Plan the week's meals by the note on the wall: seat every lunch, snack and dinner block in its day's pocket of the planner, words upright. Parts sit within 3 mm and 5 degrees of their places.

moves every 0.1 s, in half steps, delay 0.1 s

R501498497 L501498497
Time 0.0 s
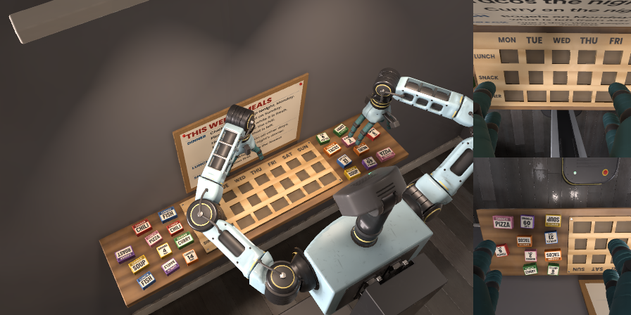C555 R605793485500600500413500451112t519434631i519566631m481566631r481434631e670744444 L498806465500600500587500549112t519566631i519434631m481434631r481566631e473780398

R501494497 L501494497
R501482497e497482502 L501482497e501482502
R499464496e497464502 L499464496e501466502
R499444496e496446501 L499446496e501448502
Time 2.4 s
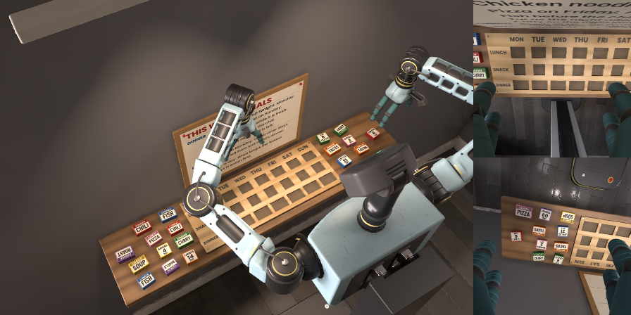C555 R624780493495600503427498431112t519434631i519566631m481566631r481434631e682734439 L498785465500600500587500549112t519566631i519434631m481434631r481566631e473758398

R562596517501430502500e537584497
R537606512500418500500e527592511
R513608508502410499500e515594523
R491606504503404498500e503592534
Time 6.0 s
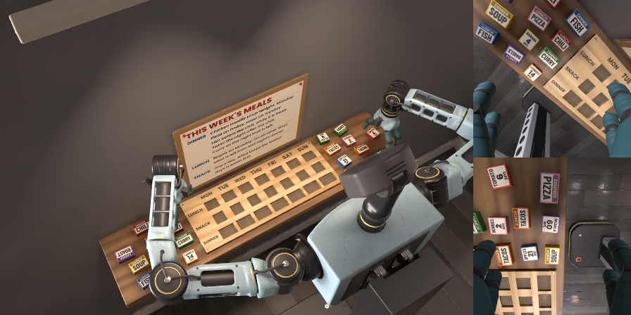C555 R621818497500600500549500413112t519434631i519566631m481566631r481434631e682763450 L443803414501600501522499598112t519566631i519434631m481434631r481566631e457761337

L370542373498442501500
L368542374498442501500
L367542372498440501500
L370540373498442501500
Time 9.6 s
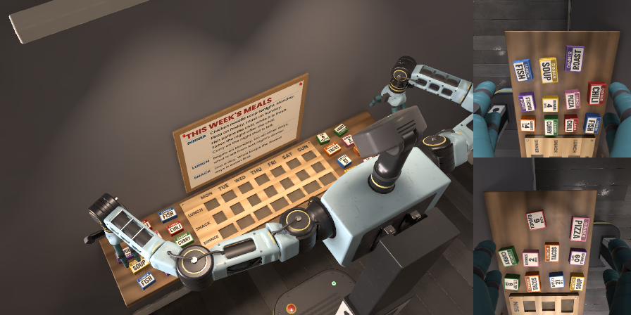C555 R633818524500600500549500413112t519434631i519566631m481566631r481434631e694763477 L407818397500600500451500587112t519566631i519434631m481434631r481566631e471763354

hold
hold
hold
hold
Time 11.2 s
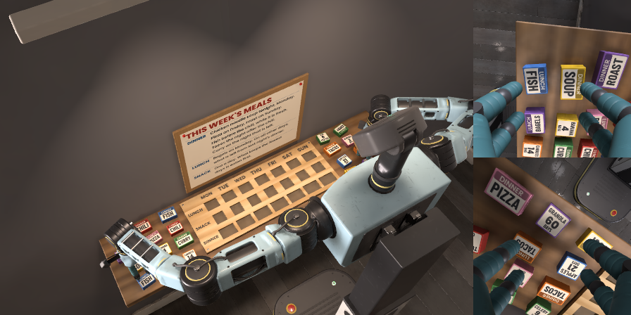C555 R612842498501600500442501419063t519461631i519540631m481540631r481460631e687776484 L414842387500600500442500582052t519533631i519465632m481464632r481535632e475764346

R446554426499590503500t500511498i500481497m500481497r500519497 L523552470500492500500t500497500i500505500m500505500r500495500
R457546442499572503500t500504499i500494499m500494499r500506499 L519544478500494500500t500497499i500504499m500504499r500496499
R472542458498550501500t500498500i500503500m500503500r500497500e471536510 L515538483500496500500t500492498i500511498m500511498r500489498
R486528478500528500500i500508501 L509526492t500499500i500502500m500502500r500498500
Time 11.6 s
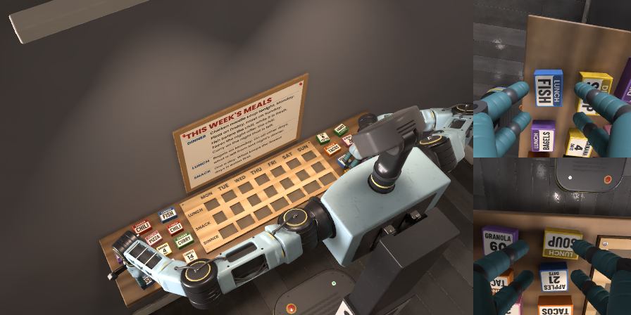C555 R604851487500600500412500452048t519467630i519531630m481531630r481469630e680785487 L417851383500600500439500579041t519528631i519471631m481471631r481529631e475764345

hold
Lt500504501
Li500498500
L503498498m500499500
hold
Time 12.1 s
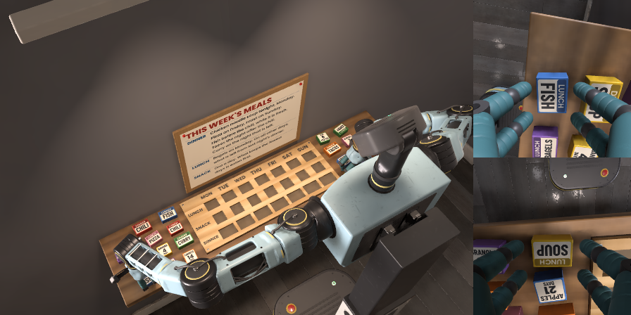C555 R603853486500600500410500456057t519464631i519536631m481536631r481464631e679786487 L417853382500600500438500579043t519530631i519471631m481471631r481529631e475764345

hold
hold
R506502501
hold
R506502501
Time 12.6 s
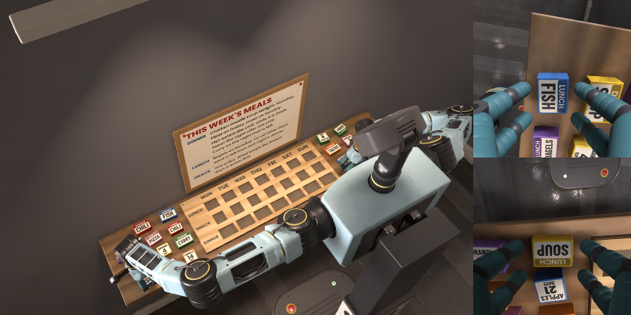C555 R603853487500600500410500456057t519464631i519536631m481536631r481464631e679786487 L417853382500600500438500579043t519530631i519470631m481470631r481529631e475764345

hold
R503500501
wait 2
R500510500 L503508501501500502500
R499520498 L503518501
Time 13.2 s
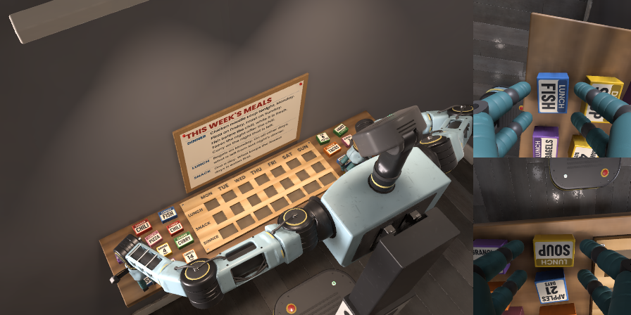C555 R603853487500600500410500456057t519464631i519536631m481536631r481464631e679786487 L417853382500600500438500579043t519530631i519470631m481470631r481529631e475764345

R499526498498500501500 L503524501
R499526498 L503524501
R502524499 L502522499
R502522499 L503520498
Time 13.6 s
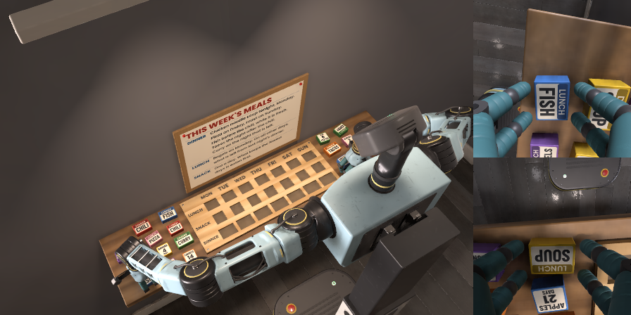C555 R603858487500600499410500456057t519464631i519536631m481536631r481464631e678788487 L417857382500600500438500579043t519530631i519470631m481470631r481529631e474765347

R503514498
L504506499
hold
hold
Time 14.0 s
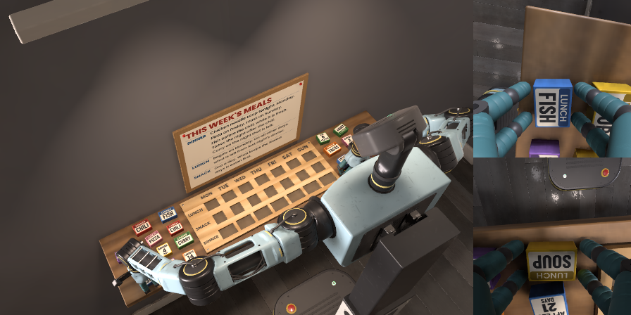C555 R603859487500600499410500456057t519464631i519536631m481536631r481464631e678788487 L418859382500600500438500579043t519530631i519470631m481470631r481529631e474765347

L502498499
hold
Rt500505500i500495500m500495500r500505500 Lt500495500i500505500m500505500r500495500
hold
Rt500505500i500495500m500495500r500505500 Lt500495500i500505500m500505500r500495500
Rt500505500i500495500m500495500r500505500 Lt500495500i500505500m500506500r500494500
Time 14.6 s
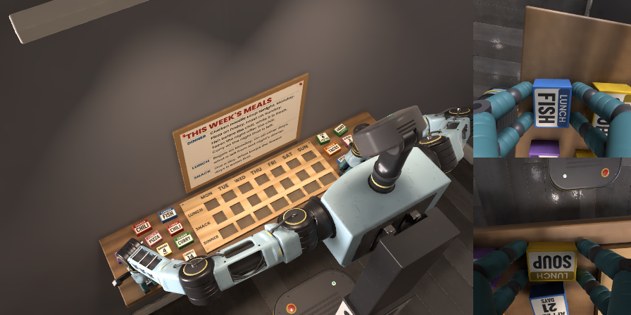C555 R603859487500600499410500456048t519468631i519532631m481532631r481468631e678788486 L418859382500600500438500579035t519525631i519474631m481474632r481525632e474765347

Rt500500501i500499500m500495500r500505500 Lt500496499i500505499m500506499r500494499
Rt500503499i500495499m500495499r500505499 Lt500490497i500515496m500515495r500485495
Rt500509498i500485497m500485497r500514497 Lt500485495i500524492m500524491r500476491
Rt500516496i500476494m500476494r500523494 Lt500484494i500526490m500526490r500475490
R502490499t500517495i500474492m500474492r500525492 L503488501
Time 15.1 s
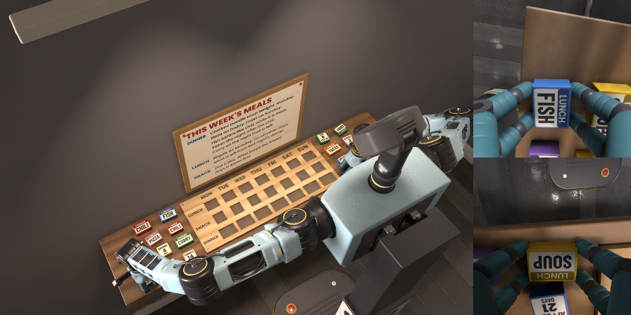C555 R603859487500600499410500456045t519470631i519531631m481530631r481470631e678788486 L417859382500600500438500579032t519523631i519475631m481475631r481524631e474765347

R502472499t500516496 L503468501t500485495
R497452499 L510448508
R489438498 L523432521
R473438499r500524493 L548432547500502500500
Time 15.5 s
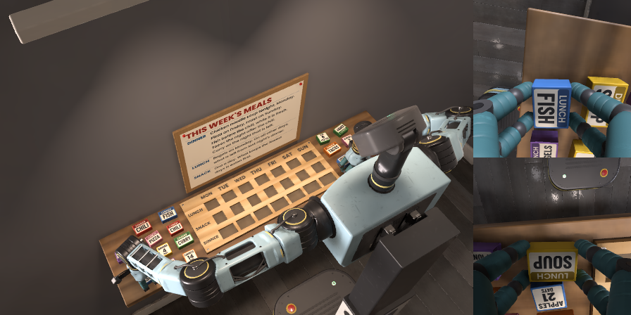C555 R602853487500600500410500456044t519470630i519530631m481530631r481472630e678787487 L419853384500600500438500579032t519523630i519475631m481475631r481523631e476763344

R455450497500498500500 L576442579e512492478
R438468498 L599460605500504500500e504498492
R427484495 L613478619500506500500e492506510
R423492496500498500500 L620490627e484510527
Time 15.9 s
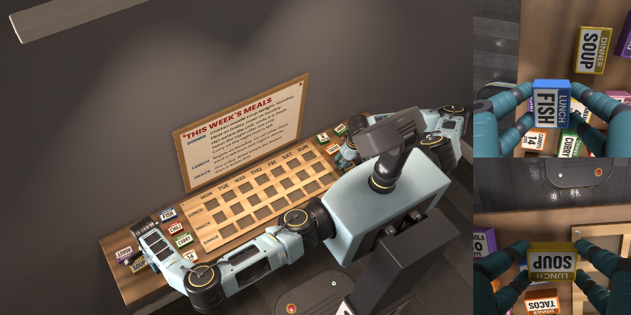C555 R593847486500600499410500456044t519470630i519530631m481530631r481471631e669791491 L432845398499600500440499580032t519523630i519475631m481475631r481523631e477762342

R422496494 L624498629501506497500
R423498493501496502500 L624498629501506497500
R423498493 L624500629501508497500
R423500493501496502500 L624498629502508499500
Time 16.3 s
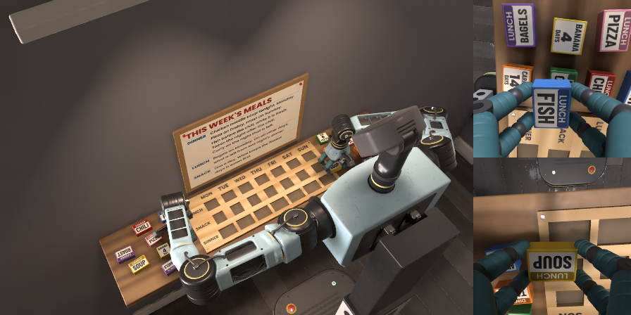C555 R580846485500600500411500454044t519470630i519530631m481530631r481470631e656796495 L452845420499600500443500582032t519523630i519475631m481475631r481523631e473765350

R425500495 L626500628
R423498496 L623500627502506499500e470528611
R422498494501498502500e420504505 L623500627502506499500
R423498493 L622498626500508500500
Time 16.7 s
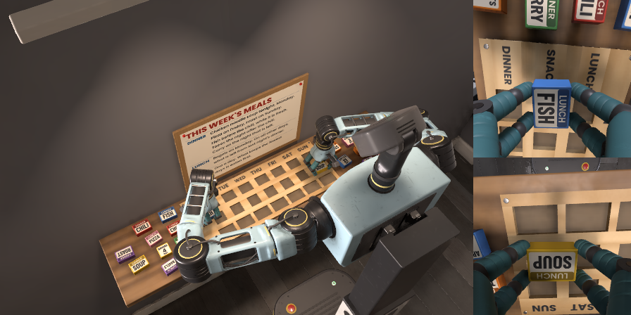C555 R566846485501600500412500453044t519470630i519530631m481530631r481470631e642799496 L472845441499600500446500584032t519523630i519475631m481475631r481523631e468770368

R423498493501496502500 L622500626
R427498495 L620504622502506499500
R432498495 L614512617502506499500
R442496495501498502500 L597522596
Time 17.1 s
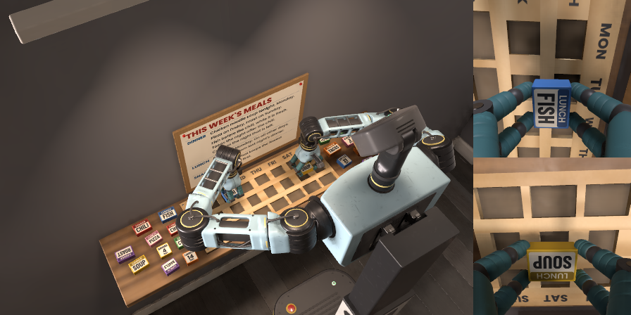C555 R553846484501600500412501452044t519470630i519530631m481530631r481470631e629798495 L491846462499600499449500586032t519523630i519475631m481475631r481523631e468775391

R458496494 L573532569503504501500
R473496496 L545532542
L522522519
L509510506
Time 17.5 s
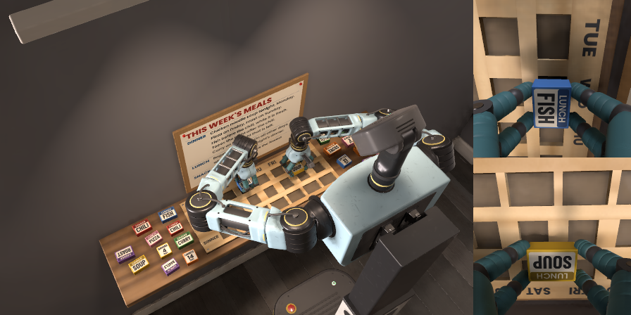C555 R547846484500600500413500451044t519470630i519530631m481530631r481470631e623798494 L501851472499600500450500587032t519523630i519475631m481475631r481523631e473779403

hold
hold
hold
L502506499
L501516497499502498500
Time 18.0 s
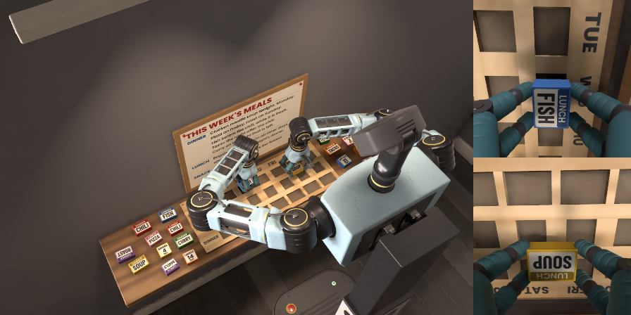C555 R547846484500600500413500451044t519470630i519530631m481530631r481470631e623798494 L501852472499600500450499587032t519523630i519475631m481475631r481523631e473779403

L501522497
L501522497
L502520499
L502516499
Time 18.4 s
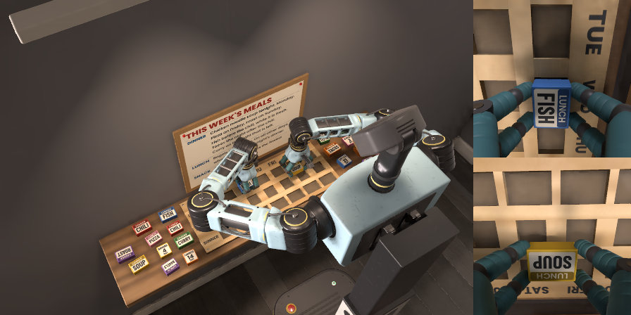C555 R547846484500600500413500451044t519470630i519530631m481530631r481470631e623798494 L501856472500600500451500587032t519523630i519475631m481475631r481523631e473781403

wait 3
Lt500489497i500519493m500520493r500482494
Lt500496499i500507498m500507498r500494498
Lt500501500i500499500m500499500r500501500
Lt500503500i500497500m500497500r500503500
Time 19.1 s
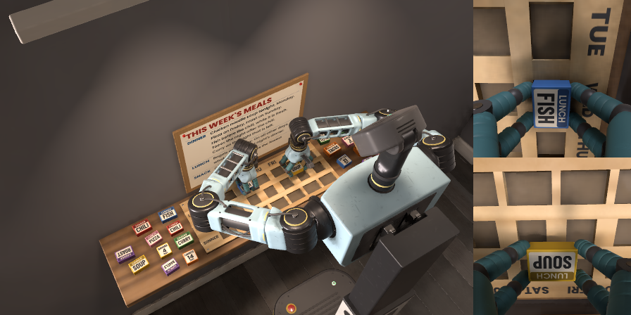C555 R547846484500600500413500451044t519470630i519530631m481530631r481470631e623798494 L501857472500600500451500587034t519524630i519474631m481474631r481524631e473781403

Lt500505500i500495500m500495500r500505500
Lt500512500i500489500m500489500r500513500
Li500491500m500488500r500514500
Lt500506501i500494500m500489500r500514500
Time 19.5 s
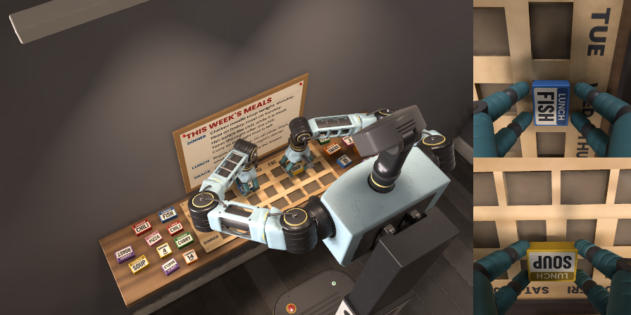C555 R547846484500600500413500451044t519470630i519530631m481530631r481470631e623798494 L501857472500600500451500587053t519535631i519465631m481465631r481534631e473781403

Li500498500m500495500r500510500
Lm500501500
L502498499r500498500
R497498499 L502482499r500495500
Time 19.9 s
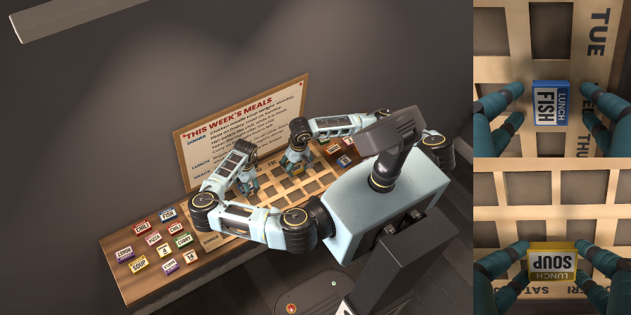C555 R547846484500600500413500451044t519470630i519530631m481530631r481470631e623798494 L501857472500600500451500587056t519536631i519464631m481462631r481542631e473781403

R493500500 L502462499500498500500t500500499r500494500
R482500502 L498450494500488500500
R475500502 L491450487500474500500
R468500502 L480462473500448500500
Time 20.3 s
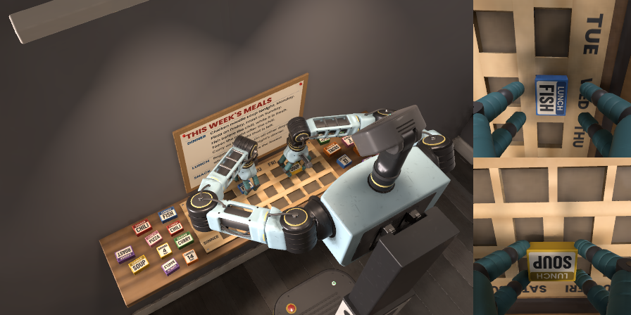C555 R545846484500600500413500451044t519470630i519530631m481530631r481470631e620798494 L500850471500600500446500584056t519536631i519464631m481463631r481537631e472779402

R465500502 L470472465500426500500e483482461
R463500503t500515497m500476493r500525492 L462484458500410500500t500500501
R463500503 L458492456500404500500
R464500504 L457498457500400500500
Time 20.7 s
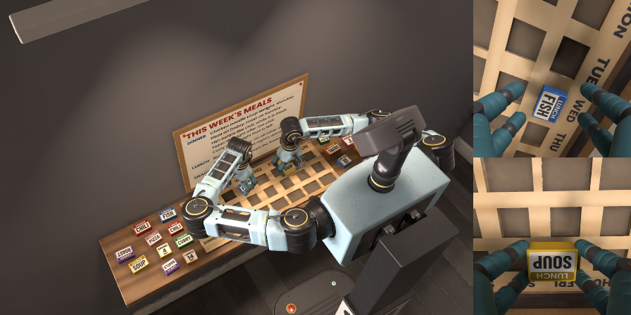C555 R538846485501600500413500451044t519470630i519530631m481530631r481470631e614797492 L494847465500600501414500551057t519536631i519464631m481463631r481537631e469777394

R466502503499500503500 L455498458500398500500
R466500503 L455500461500398500500
R466500503 L456500462499400498500
R467498505 L456500467499406498500
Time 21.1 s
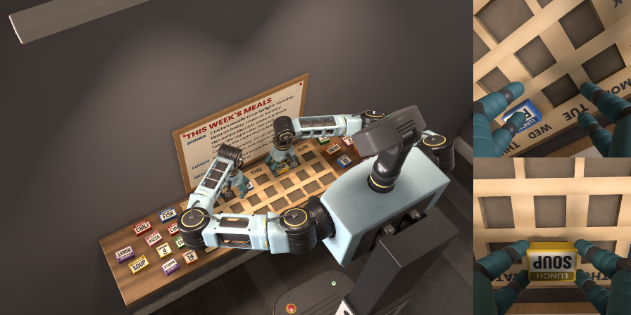C555 R532847486500600499413500451044t519470630i519530631m481530631r481470631e609795490 L486847458500600501400500495056t519536631i519464631m481463631r481537631e468776385

R471500503 L458500470500414500500
R478500503 L468500478498432501500
R487502502 L479502483498452501500
L490500492500474500500
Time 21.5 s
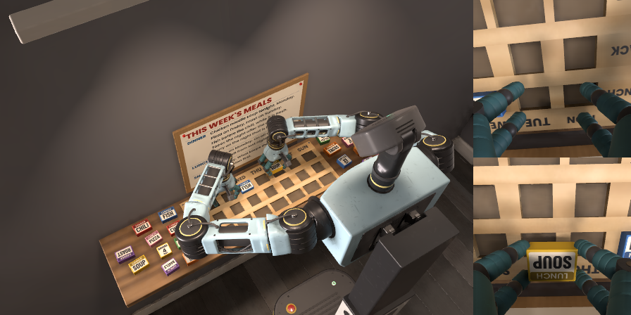C555 R527847486500600500413500451044t519470630i519530631m481530631r481470631e605794488 L480847454500600500411500454056t519536631i519464631m481463631r481537631e468776380

R500500500 L497500495500488500500
hold
hold
hold
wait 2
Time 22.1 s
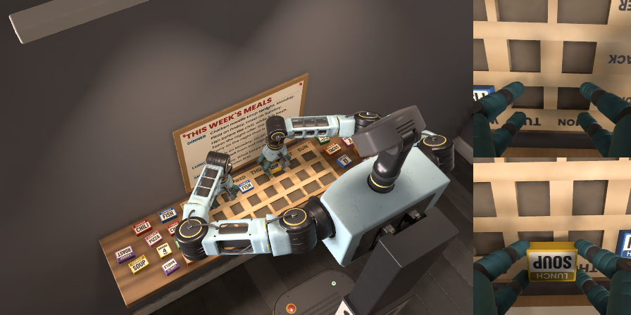C555 R527847486499600500413499451044t519470630i519530631m481530631r481470631e604794488 L479847454500600500414500449056t519536631i519464631m481463631r481537631e467776380

B500506500
B500517500
B499530500
B499540501
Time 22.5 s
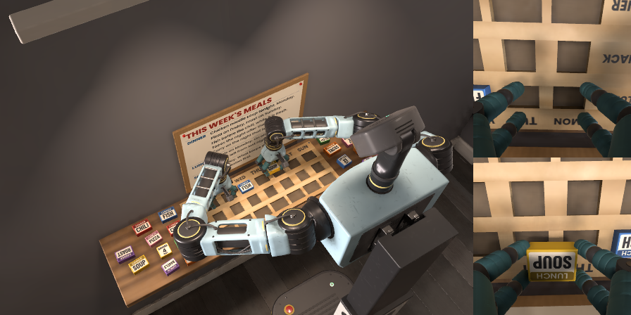C555 R523847484499600499413499451044t519470630i519530631m481530631r481470631e599794485 L475847451500600500414500449056t519536631i519464631m481463631r481537631e462776376

B499547501
B499552501
B499554501
B500553501
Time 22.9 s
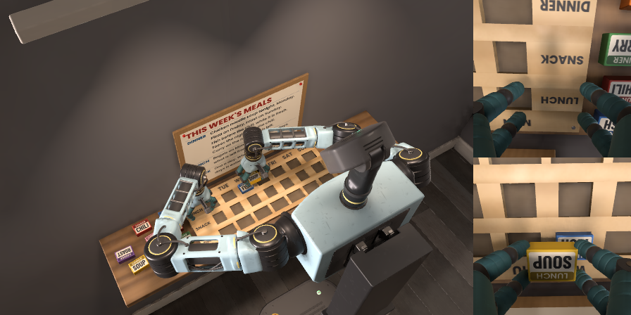C555 R503847472500600500413499451044t519470630i519530631m481530631r481470631e580794474 L455848439500600500414501449056t519536631i519464631m481463631r481537631e444776365

B500548500
B499541500
B499531501
B500520501
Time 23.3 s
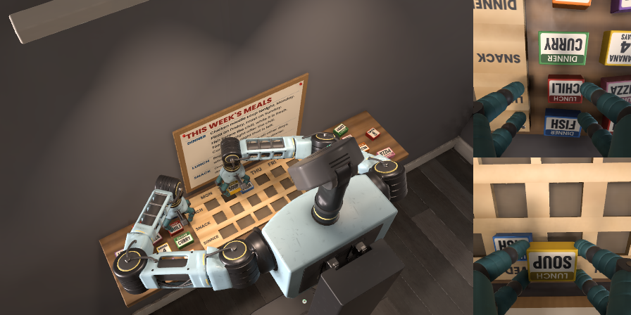C555 R487847463500600500413500451044t519470630i519530631m481530631r481470631e565794465 L439848430501600501414501449056t519536631i519464631m481463631r481537631e428776356

L508496502
hold
hold
hold
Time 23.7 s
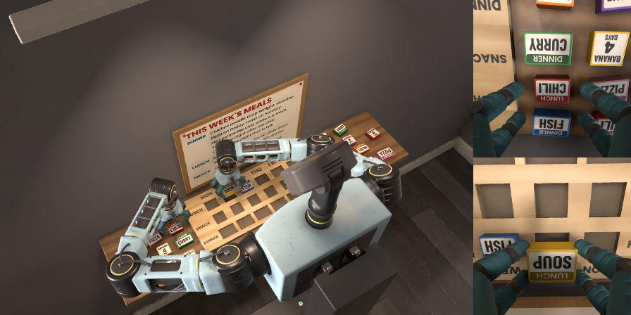C555 R486847463499600499413499451044t519470630i519530631m481530631r481470631e563794465 L439847430500600500414500449056t519536631i519464631m481463631r481537631e426776355

hold
hold
hold
hold
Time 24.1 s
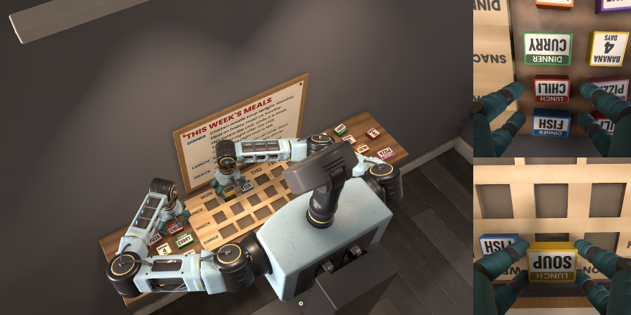C555 R485847462500600500413500451044t519470630i519530631m481530631r481470631e563794464 L438848429500600500414501449056t519536631i519464631m481463631r481537631e427776355

hold
hold
hold
L502500499
